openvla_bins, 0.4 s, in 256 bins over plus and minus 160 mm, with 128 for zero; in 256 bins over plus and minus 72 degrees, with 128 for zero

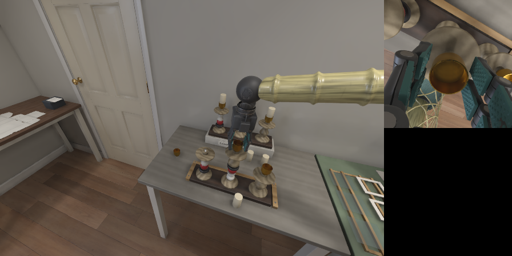R 188 64 638, 0 81 58, 99 9 -13, 49. Base. Camera 696, 0 -82 -58

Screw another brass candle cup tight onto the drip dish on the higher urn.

128 128 128 128 73 90 111 128 128 128
